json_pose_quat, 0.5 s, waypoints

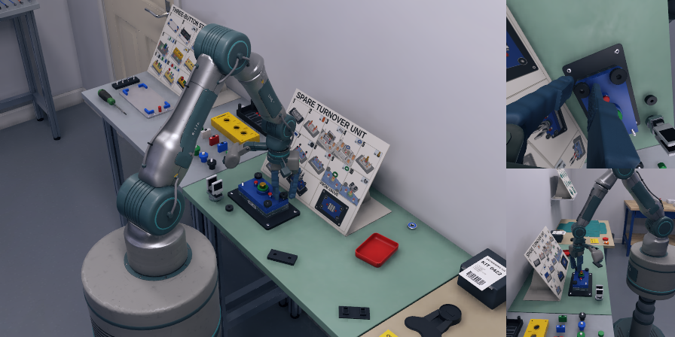R 514 9 928, -1 -1 -100, -64 77 0, 29. Base. Camera -745 -1081 2218, 59 56 -58, 68 -74 -2
{"arm": {"position": [0.514, 0.009, 0.928], "rotation": [0.005, 0.340, -0.940, 0.002], "gripper": 0.029}, "base": [0.000, 0.000, 0.000]}

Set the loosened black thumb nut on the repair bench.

{"arm": {"position": [0.515, 0.010, 0.927], "rotation": [0.003, 0.291, -0.957, 0.000], "gripper": 0.000}}
